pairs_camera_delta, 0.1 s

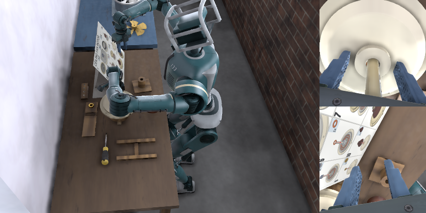R -224 -345 1775, -4 65 76, 70 -53 49, 36. L -235 -40 1655, -1 63 77, -27 -75 61, 68. Base. Camera 1371, 3 -64 -76

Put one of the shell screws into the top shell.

L: position x=+1 y=-4 z=-5 | base forward=+0 left=+0 turn_left=+0.0
